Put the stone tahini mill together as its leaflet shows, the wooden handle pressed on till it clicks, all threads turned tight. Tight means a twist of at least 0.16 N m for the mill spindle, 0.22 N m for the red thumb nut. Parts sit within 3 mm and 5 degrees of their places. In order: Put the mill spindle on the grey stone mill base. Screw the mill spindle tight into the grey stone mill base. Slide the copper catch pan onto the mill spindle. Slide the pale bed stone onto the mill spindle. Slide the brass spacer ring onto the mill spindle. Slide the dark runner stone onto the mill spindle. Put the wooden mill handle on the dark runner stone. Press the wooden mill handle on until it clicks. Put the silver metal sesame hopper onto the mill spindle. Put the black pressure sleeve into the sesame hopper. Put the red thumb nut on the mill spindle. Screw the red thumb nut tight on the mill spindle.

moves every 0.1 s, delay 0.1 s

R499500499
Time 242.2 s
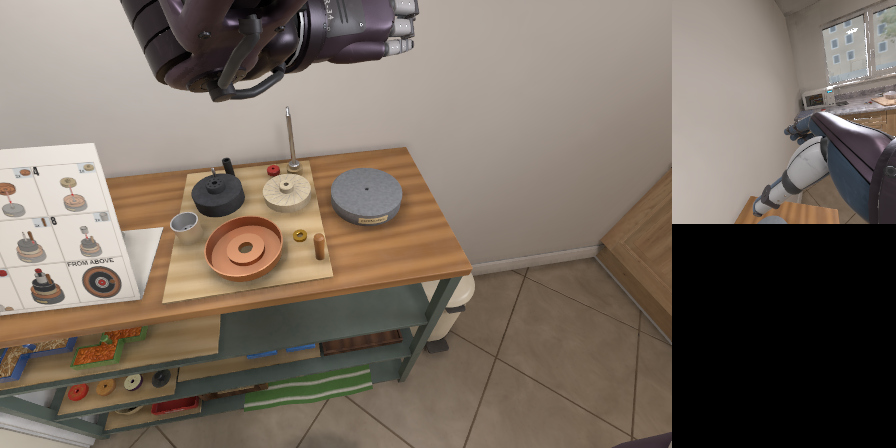C548 R505521343505548587596475508081t513490603i518589604m503590605r489590602l476588586e523475264

R499503499
R499510500e500509500
R499518500e500518500
R500522500e501523500
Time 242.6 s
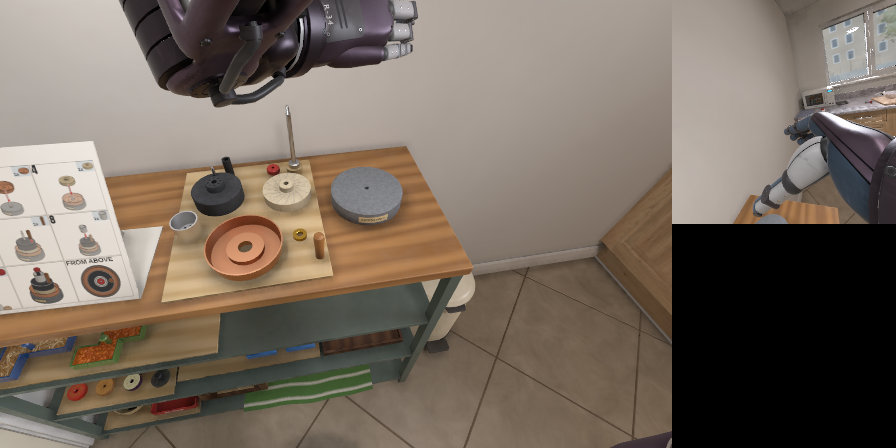C548 R505522343505548587596475508081t513490603i518589604m503590605r489590602l476588586e522476264

R500521499e501522499
R500516499e501518499
hold
hold
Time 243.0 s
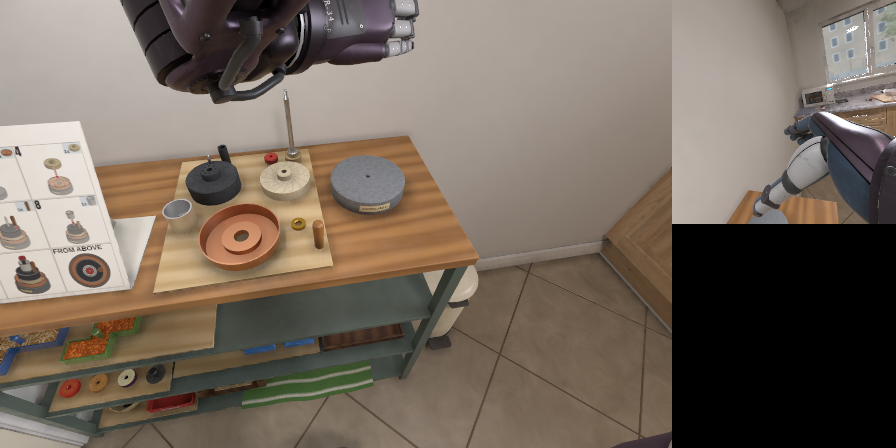C548 R506521343505548587596475508081t513490603i518589604m503590605r489590602l476588586e523475263

hold
hold
hold
R499500500 B504502501
B515507503
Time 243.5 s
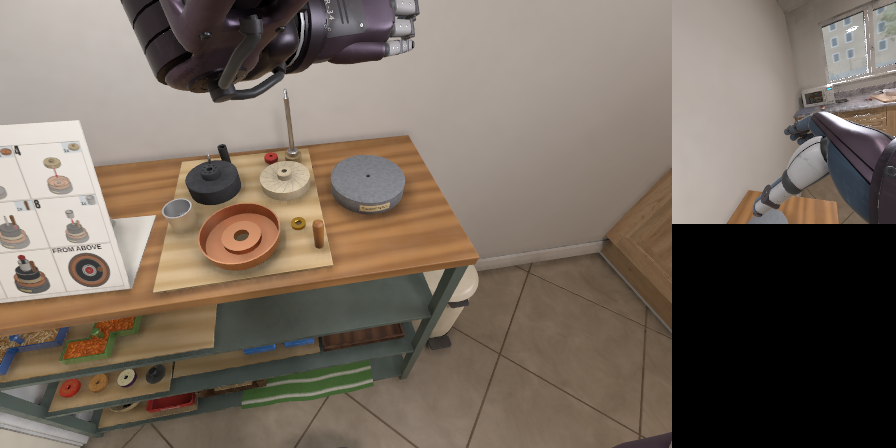C548 R505521343505548587596475508081t513490603i518589604m503590605r489590602l476588586e522475264

B529513506
B541519509
B549524510
B553525511
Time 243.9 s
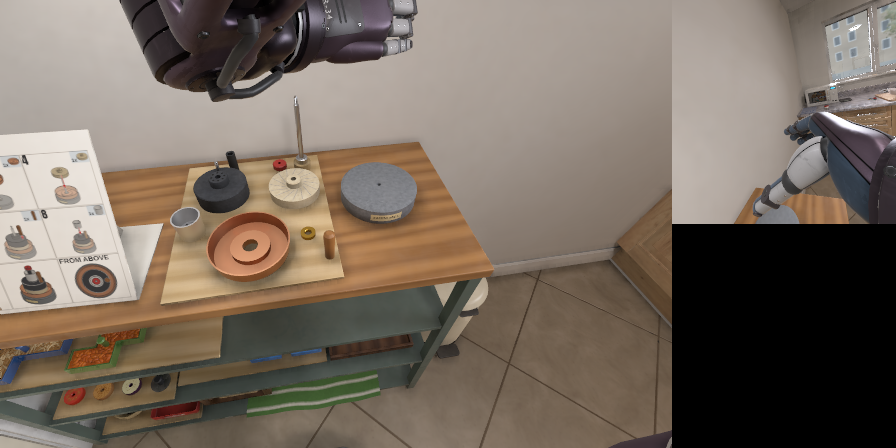C548 R505521344505548587596475508081t513490603i518589604m503590605r489590602l476588586e520476267

B551524511
B544521509
B532515506
B517508504
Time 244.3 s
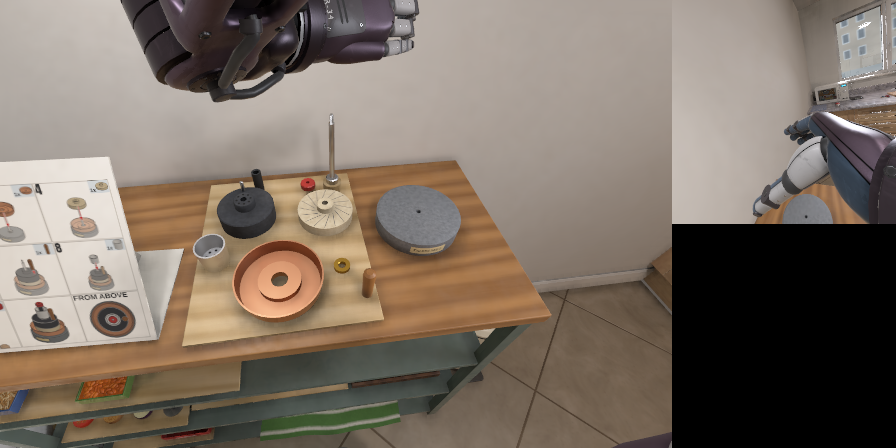C548 R506521343505549587596474508081t513490603i518589604m503590605r489590602l476588586e522475264

hold
hold
hold
hold
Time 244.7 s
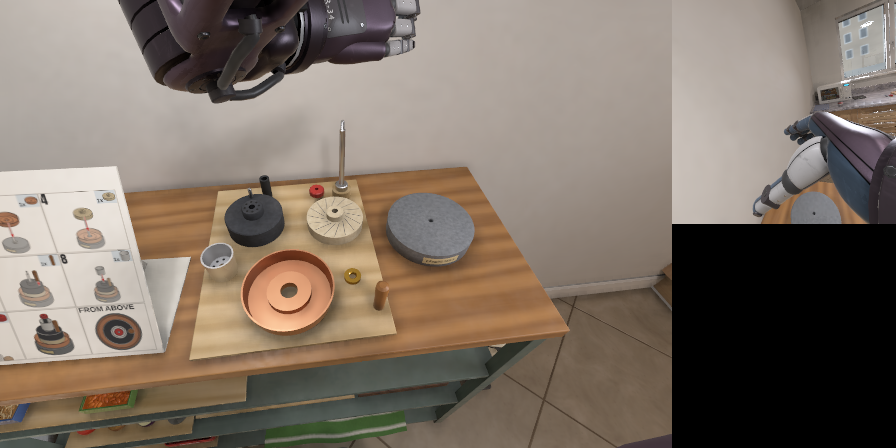C548 R505521343505548588596475508081t513490603i518589604m503590605r489590602l476588586e522475264

hold
hold
hold
hold
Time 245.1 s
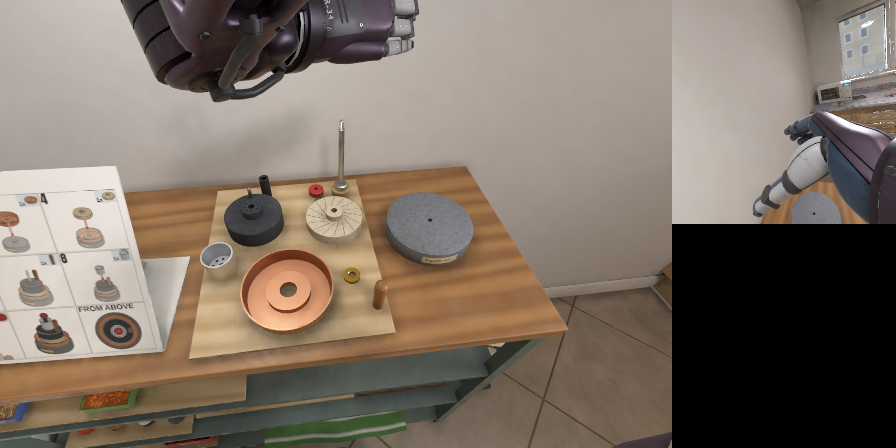C548 R505521343505548587596475508081t513490603i518589604m503590605r489590602l476588586e523475263

hold
Ri501500500r500493501l500499501
Rm501500500r500468497l501483506
Ri502500500m502500500r501447476l505456499
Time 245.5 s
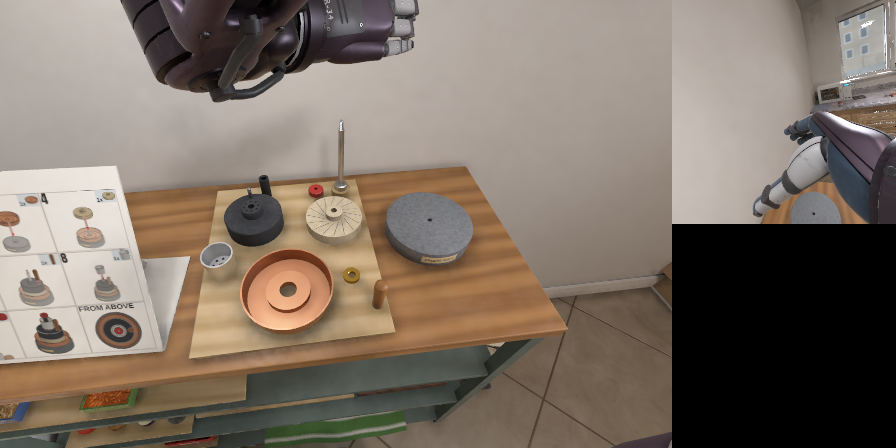C548 R505521343505548587596475508081t513490603i518589604m503590605r489586603l476587586e523475264

Rr502454458l506447476
Rr502475461l504463460
Rr500496477l501487466
Rr500499493l500501485
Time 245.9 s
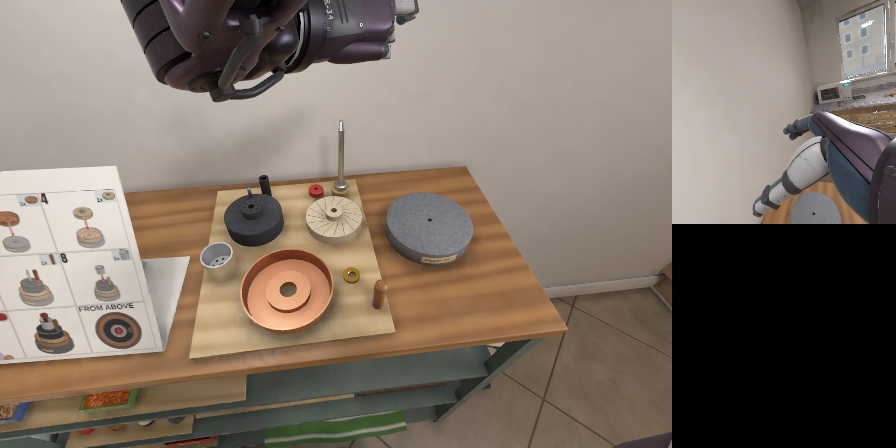C548 R505521343505548587596475508081t513490603i520589604m505590605r491534563l482531560e523475264

Rr500500495l501501495
R499501500500500501500r501500498
R499507500498500504500r501500498l500500499
R498518500494501511500r500500499l500500499e506501507
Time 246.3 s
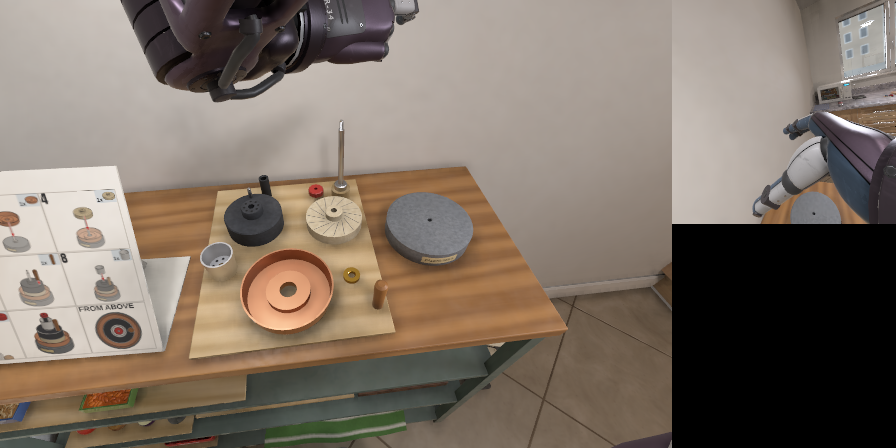C548 R505522344505549587597476508081t513489603i520589604m505590605r492534557l482533551e523475264

R497532499490502519500e509502512
R493544496486503527500e514503517
R488552492482506535500r500500499e520505522
R482558486478510543500e524508526
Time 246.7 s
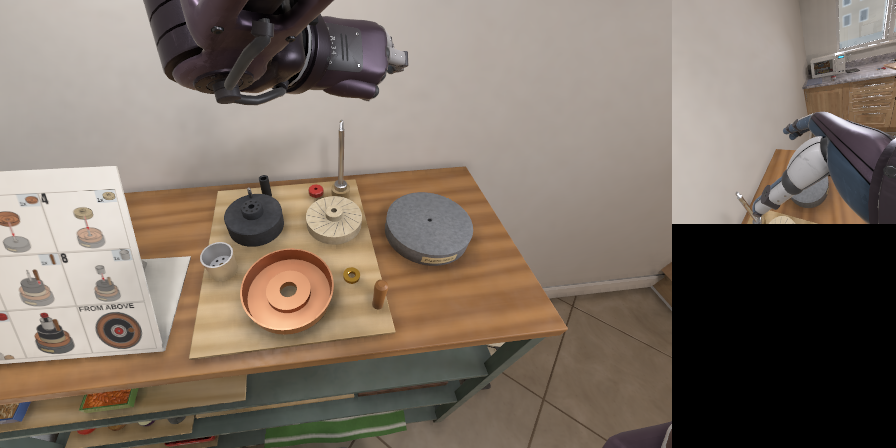C548 R503537342491561579600507506081t513489603i520589604m505590605r492534556l482533550e528477271

R475558480476516549500e528512529
R466554474472523555500e532516533
R459543471469531558500e536521535
R455530473466539559500e539525536
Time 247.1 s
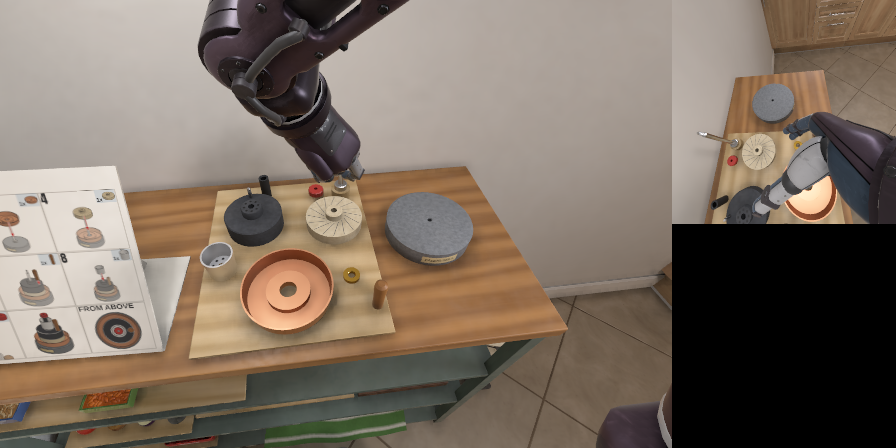C548 R491560333461568562567567468081t513489603i520589604m505590605r492533555l482533550e540483284

R456514481463546557500e541530534
R460500493459553556500e543535532
R469491508455558553500e544540529
R484488524453562548500e544542524
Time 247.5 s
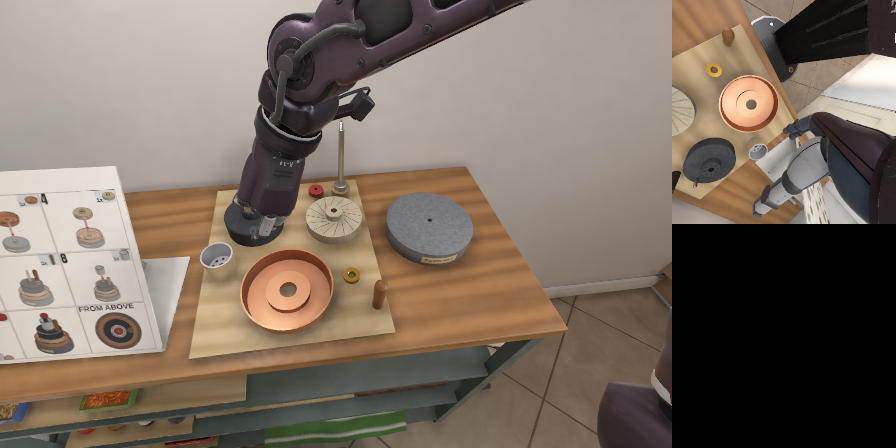C548 R473564327449563559469551419081t513489603i520589604m505590605r492533555l482533550e555496296

R500491537451564543500e543544519
R516499545450562537500
R530510548450561533500
R541521545452558528500
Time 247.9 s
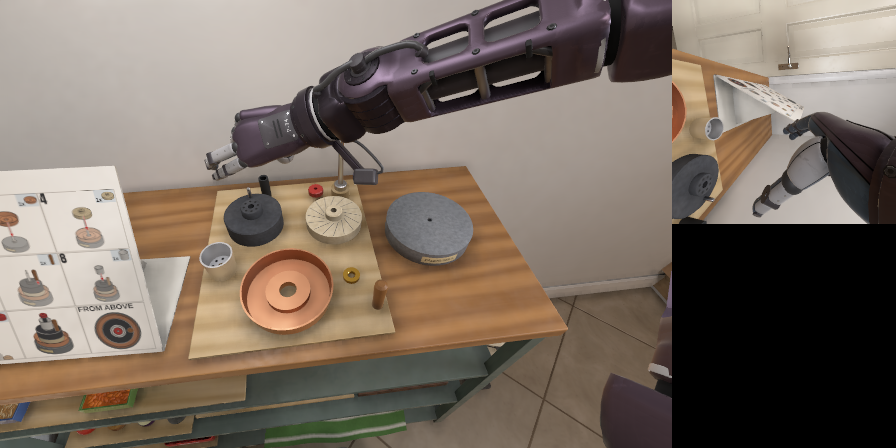C548 R475563342461577550408468476081t513489603i520589604m505590605r492533555l482533550e571512302

R548531537454555522500e533538500
R549536526458549518500
R548539516462543514500
R542536508469535510500
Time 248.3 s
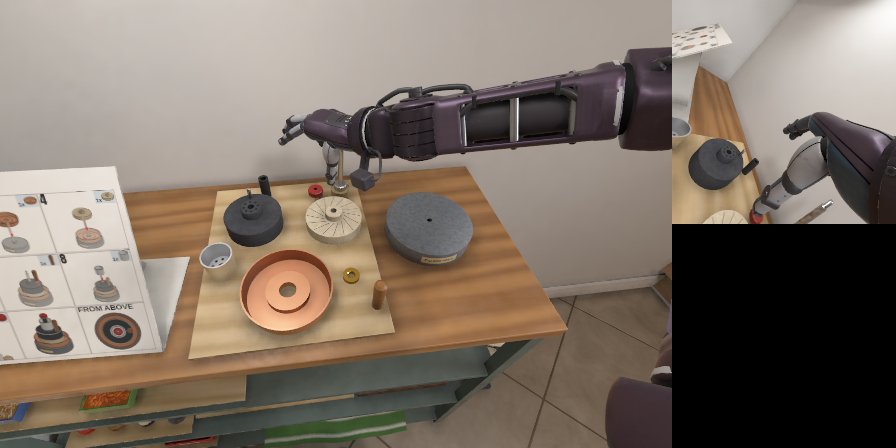C548 R495577356463590523438458566081t513489603i520589604m505590605r492533555l482533550e583527301

R534530502475528507500e515518494
R525523499481521504500e512515495
R516516498487514502500
R507507498
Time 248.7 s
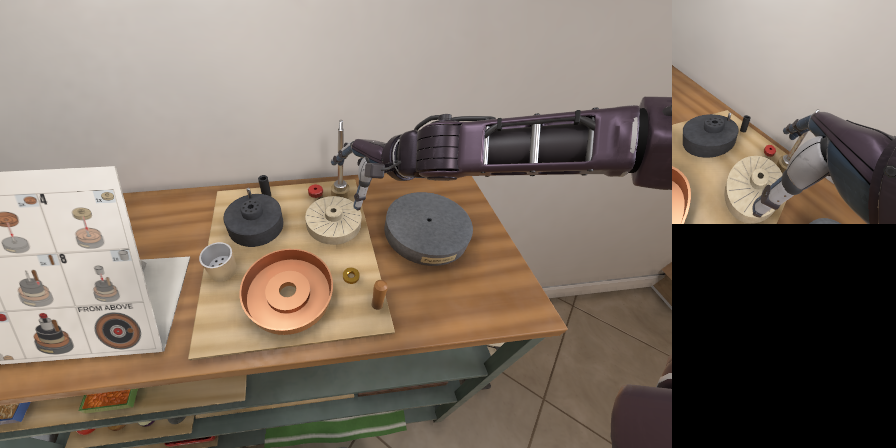C548 R508588356460591506472482594081t513489603i520589604m505590605r492533555l482533550e588532299

R501502499499502500500
R499499499
R499499499
hold
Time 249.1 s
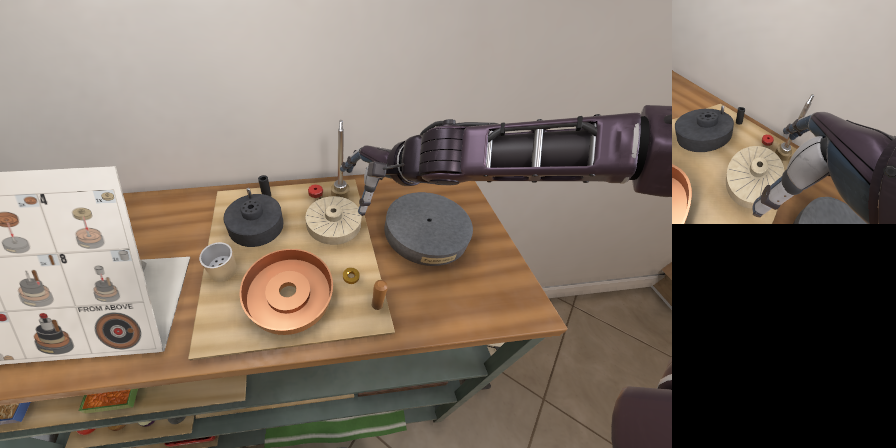C548 R509590356460591505475484595081t513489603i520589604m505590605r492533555l482533550e588533299

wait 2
R498499499
R498499498
R498499498
hold
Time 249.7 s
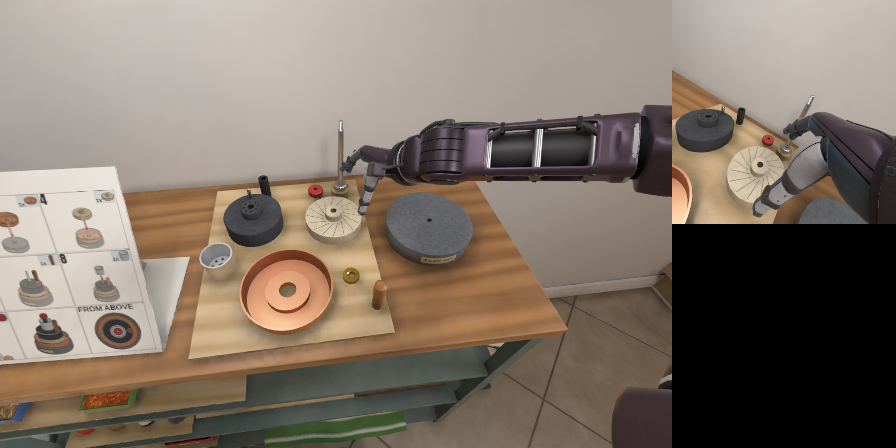C548 R509589356460591505475484595081t513489603i520589604m505590605r492533555l482533550e588533299

hold
R499488502499501500500t500506501i500492501m500493500
R500476507499503499500t500512501i500485501m500488500
R500464514499504498500t500512501m500488500
R501457520498505498500t500512500i500489500m500488500e486468499
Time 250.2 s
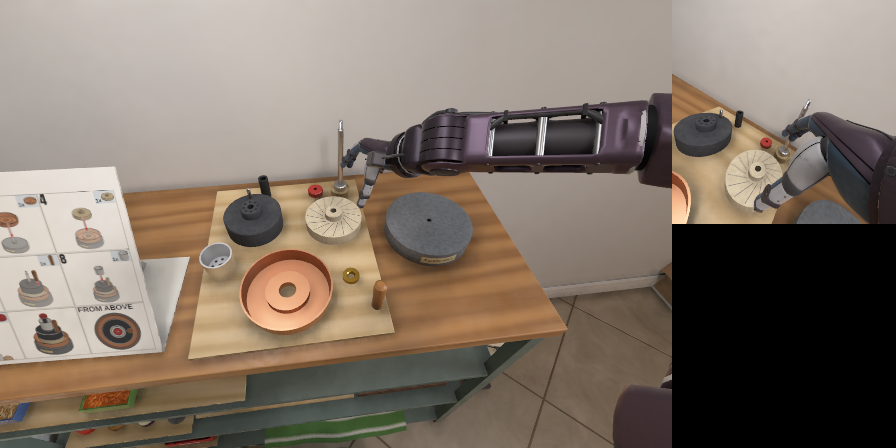C548 R509583358460592505477485596070t513498605i520578606m505581605r492533555l482533550e586527299

R501453525498505498500t500512500i500488500m500488500
R502455528498506497500t500513500i500488500m500488500
R502467533497507496500t500513500i500488500m500488500
R502482537496509497500t500510500i500495500m500493500
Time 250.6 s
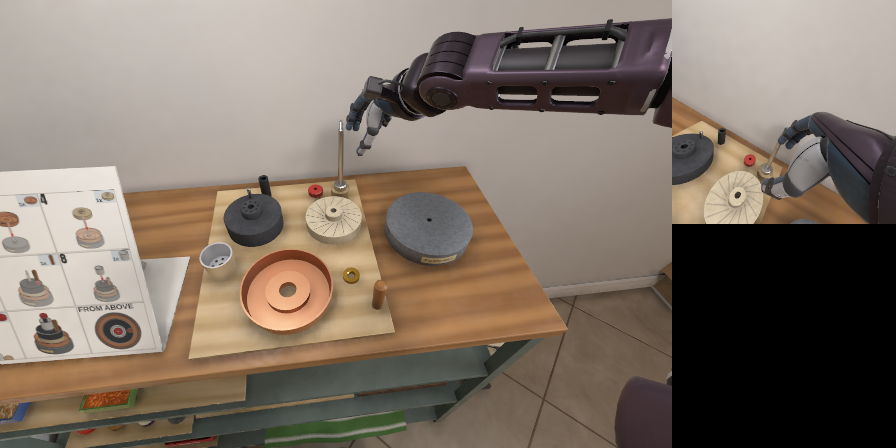C548 R510565369464593505485489598041t513512605i520564605m505567605r492533555l482533550e578517300

R502512532495509497500t500503500i500496500m500495500
R502536524496508497500t500503500m500496500e480513516
R501549517498507498500t500504499i500496499m500497499e485522516
R501551514498506499500t501517495i499491497m500491497r500500498l500500498e489529515
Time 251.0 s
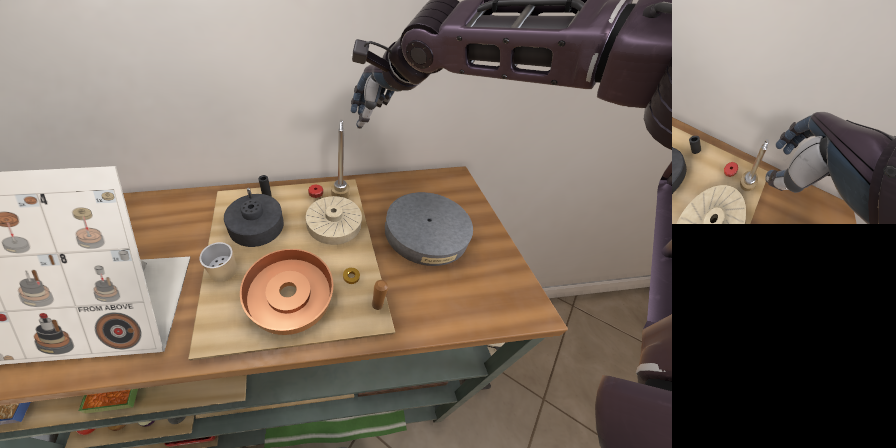C548 R511572381468595502496496600028t513518605i520559605m505560605r492533555l482533550e570522307

R501551513498506499500t500501500i500501500m500499500r500501500l500500501
R501547513498506498500i500503501m500501501l500500501
R499537509499504498500r500500501l500500501
R499525506499503499500
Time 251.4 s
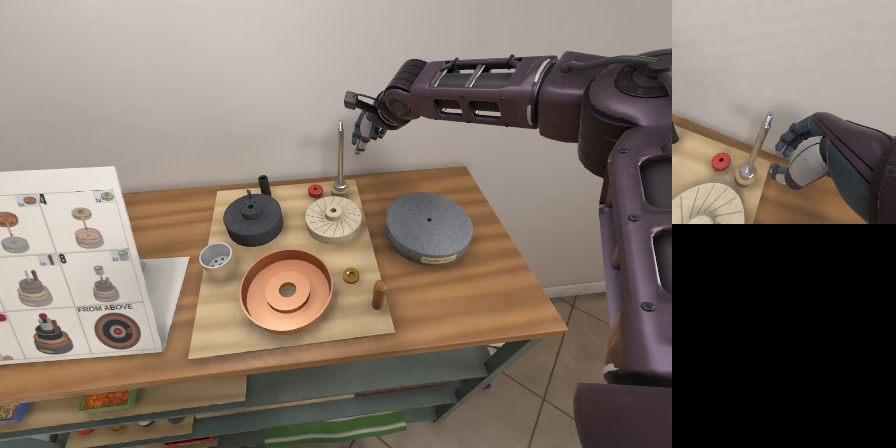C548 R512592387470595501503500600023t513522604i520558605m505557605r492534555l482533550e564533312

R500513502m500501500
R500506501
hold
hold
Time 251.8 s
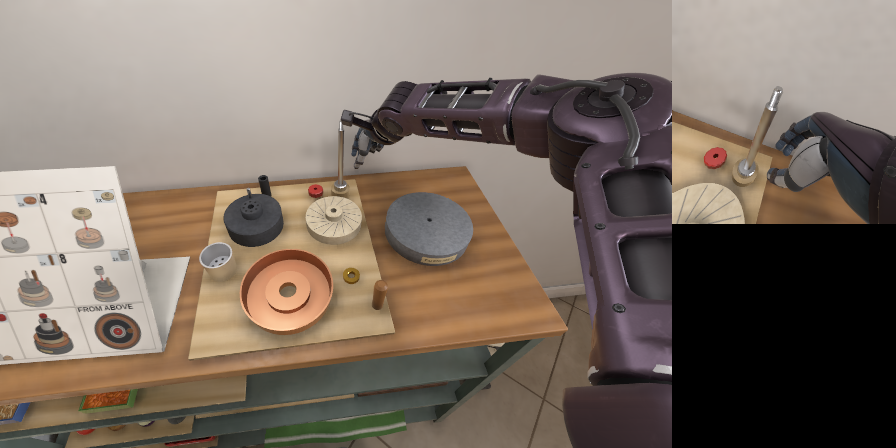C548 R512598389471596501505500600026t513520604i520558605m505559605r492534555l482533550e563536313

hold
R492502499
R486505500
R484505501
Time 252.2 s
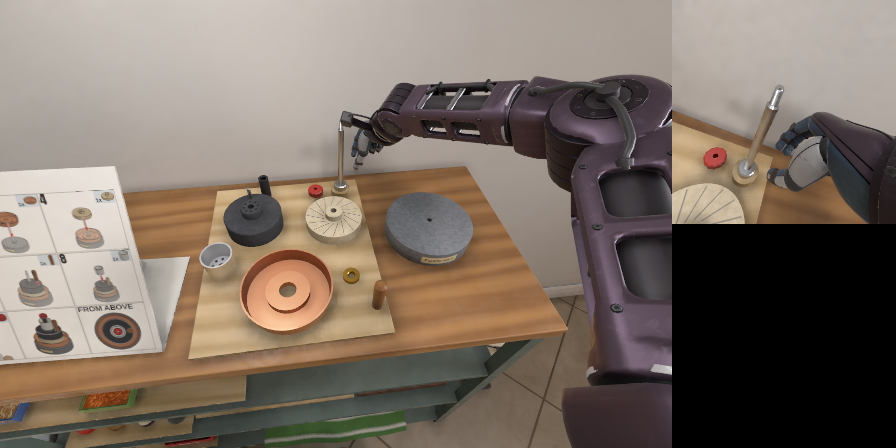C548 R510599389471596501505500600026t513520604i520558605m505559605r492534555l482533550e560537314

R485503500
R486503499
R488502499
R492501500
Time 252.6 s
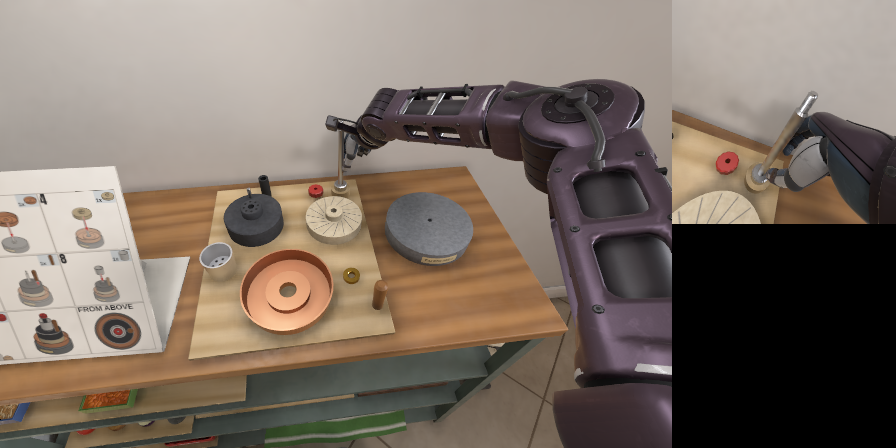C548 R505601389471596501505500600026t513520604i520558605m505559605r492534555l482533550e556538315

hold
R499499499
Rt500505500i500495500m500495500
hold
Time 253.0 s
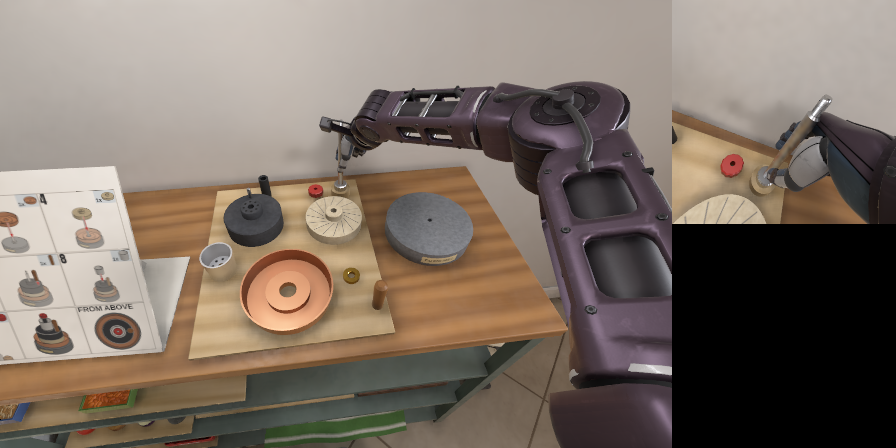C548 R504601389471596501505500600024t513521604i520558605m505558605r492534555l482533550e556538315

Rt500505500i500495500m500495500
Rt500504500i500494500m500495500
Rt500504500i500495500m500495500
Rt500504500i500494500m500495500
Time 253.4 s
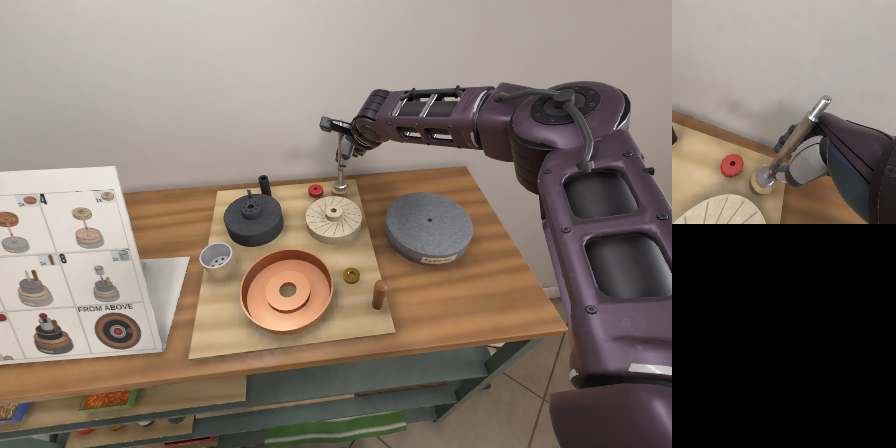C548 R504601389471596501505500600012t513527605i520550606m505551605r492534555l482533550e556538315

Rt500505500i500494500m500495500
Rt500505500i500494500m500495500
Rt500500499i500497500m500495500
Rt500506498i499497499m500498499
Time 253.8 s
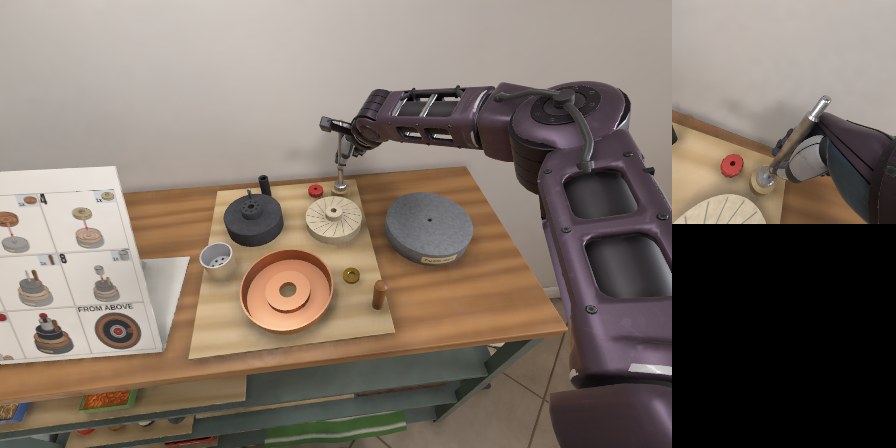C548 R504601390471596501505500600006t513528605i520546606m505547606r492534555l482533550e556538315

Rt501511496i499496497m500497497r500500498l500500498
Rt501514496i499495498m500497497l501500498
Ri499495498r500500497
Rt501511497m499494498l501501498
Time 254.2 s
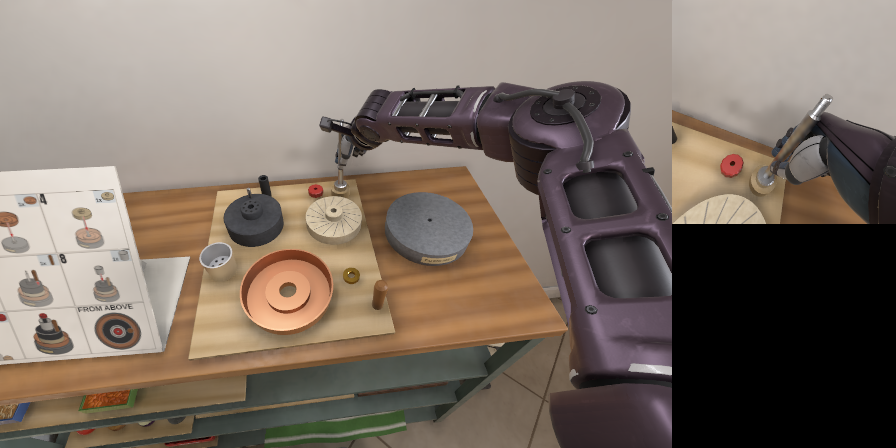C548 R504601389471596501505500600005t513530604i520546606m506548605r492534553l482533548e556538315

Ri498494497m499493497r500500498
Rr500500498l500500498
Rt501512496r500500498l500500498
Rr500500498
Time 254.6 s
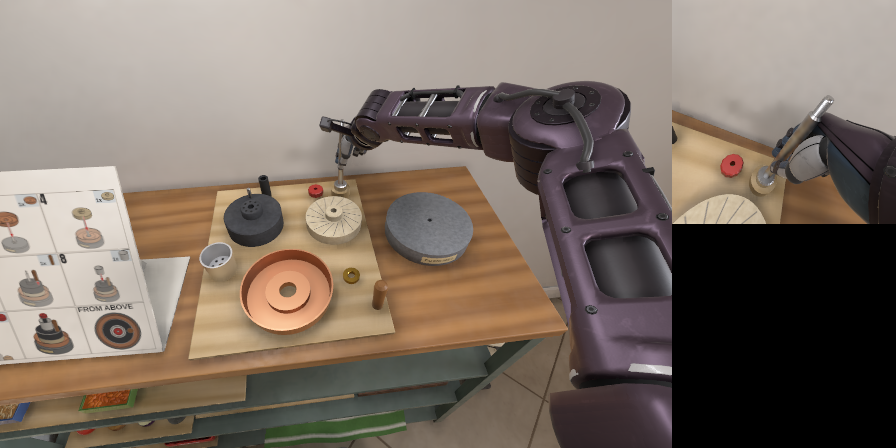C548 R504601389471596501505500600005t513530605i520546605m505547605r492534551l482533546e556538315

R499495499i499494498r500500498l500500498e498495500
R499488499r500500498
R501483497
R504483495500498500500
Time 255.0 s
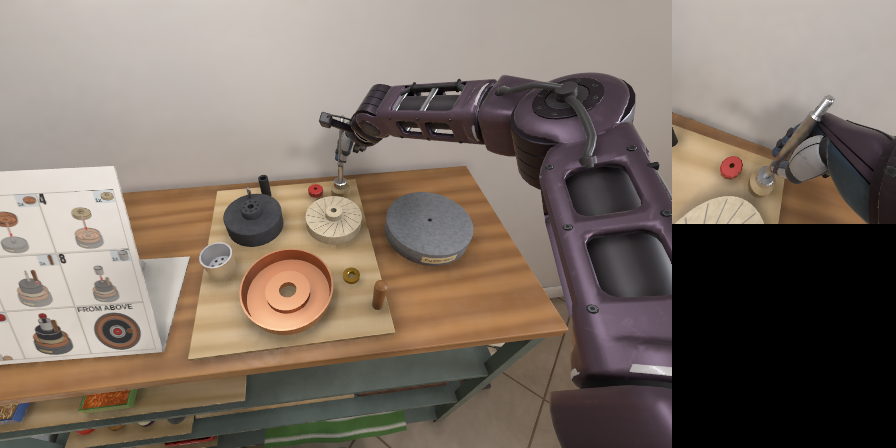C548 R504597389471596501505500600004t512530604i520545605m505548605r492534549l482533544e556535314

R513485490500494500500t502512496r500501499l500501499
R524490484500488500500
R533494478500484500500
R538495475500481500500
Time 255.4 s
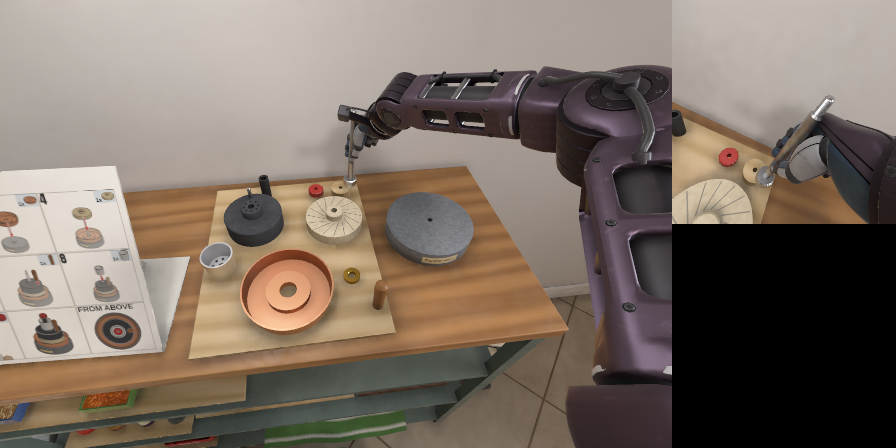C548 R513593384471596497491500600004t513530604i520546605m505548605r492534548l482534543e569534310

R539495475500481500500r499501499l500501499
R538495474500480500500
R538495474500480500500e537510477
R539496474500480500500
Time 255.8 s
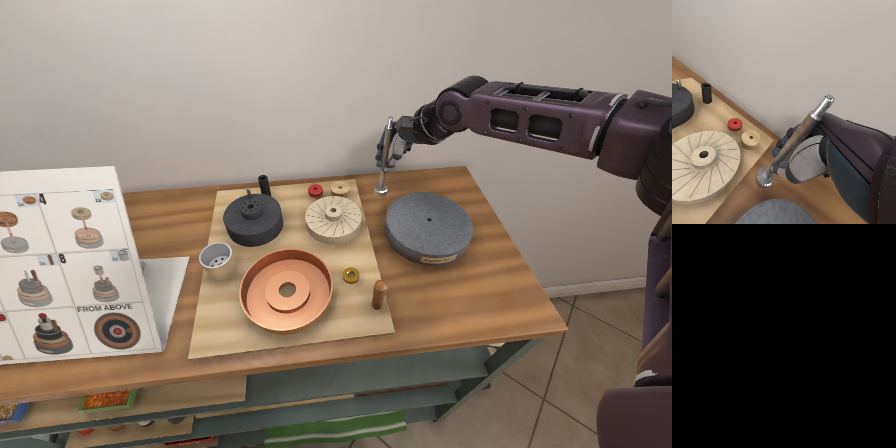C548 R529592374473596490464500593004t513530604i520546605m505548605r491535547l482535543e586538302

R539496474500480500500
R538496474499480500500
R534495477499483500500
R526496482499487500500
